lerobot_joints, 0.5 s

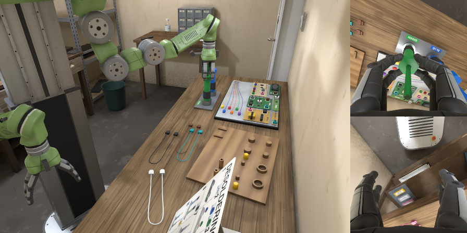R joints -15 -54 56 112 119 149 48, 272 -146 842, 0 0 -100, 9 100 0, 126, tips 18 -74 147, 18 74 147, -18 74 147, -18 -74 147. L joints 73 14 75 22 121 146 5, 231 681 969, 0 -1 -100, -73 69 -1, 19, tips 19 17 146, 18 -18 146, -18 -18 146, -18 18 146. Torso joints 684. Base. Camera 959 -232 1427, -63 58 -51, 69 72 -3
{"right_j1.pos": -14.7, "right_j2.pos": -54.3, "right_j3.pos": 55.7, "right_j4.pos": 112.0, "right_j5.pos": 118.8, "right_j6.pos": 149.4, "right_j7.pos": 48.4, "right_grip.pos": 100, "right_thumb_x.pos": 18.4, "right_thumb_y.pos": -73.8, "right_thumb_z.pos": 146.7, "right_index_x.pos": 18.4, "right_index_y.pos": 73.7, "right_index_z.pos": 146.7, "right_middle_x.pos": -18.4, "right_middle_y.pos": 73.7, "right_middle_z.pos": 146.7, "right_ring_x.pos": -18.4, "right_ring_y.pos": -73.6, "right_ring_z.pos": 146.7, "left_j1.pos": 72.7, "left_j2.pos": 14.2, "left_j3.pos": 75.3, "left_j4.pos": 22.3, "left_j5.pos": 121.4, "left_j6.pos": 146.3, "left_j7.pos": 5.2, "left_grip.pos": 15, "left_thumb_x.pos": 18.9, "left_thumb_y.pos": 17.1, "left_thumb_z.pos": 146.0, "left_index_x.pos": 18.4, "left_index_y.pos": -18.2, "left_index_z.pos": 145.8, "left_middle_x.pos": -18.4, "left_middle_y.pos": -17.9, "left_middle_z.pos": 145.8, "left_ring_x.pos": -18.4, "left_ring_y.pos": 17.9, "left_ring_z.pos": 145.6, "t1.pos": 684.4, "forward.pos": 0.0, "left.pos": 0.0, "turn_left.pos": 0.0}

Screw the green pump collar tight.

{"right_j1.pos": -14.7, "right_j2.pos": -55.1, "right_j3.pos": 57.0, "right_j4.pos": 111.7, "right_j5.pos": 118.1, "right_j6.pos": 150.3, "right_j7.pos": 47.7, "right_grip.pos": 100, "right_thumb_x.pos": 18.4, "right_thumb_y.pos": -73.8, "right_thumb_z.pos": 146.7, "right_index_x.pos": 18.4, "right_index_y.pos": 73.6, "right_index_z.pos": 146.7, "right_middle_x.pos": -18.4, "right_middle_y.pos": 73.6, "right_middle_z.pos": 146.7, "right_ring_x.pos": -18.4, "right_ring_y.pos": -73.6, "right_ring_z.pos": 146.7, "left_j1.pos": 72.5, "left_j2.pos": 14.4, "left_j3.pos": 81.1, "left_j4.pos": 13.6, "left_j5.pos": 125.5, "left_j6.pos": 140.6, "left_j7.pos": -50.2, "left_grip.pos": 3, "left_thumb_x.pos": 18.2, "left_thumb_y.pos": 2.5, "left_thumb_z.pos": 140.1, "left_index_x.pos": 18.4, "left_index_y.pos": 2.8, "left_index_z.pos": 136.9, "left_middle_x.pos": -18.4, "left_middle_y.pos": 3.2, "left_middle_z.pos": 136.8, "left_ring_x.pos": -18.4, "left_ring_y.pos": -2.6, "left_ring_z.pos": 137.5, "t1.pos": 680.3, "forward.pos": -0.1, "left.pos": 0.1, "turn_left.pos": 0.0}
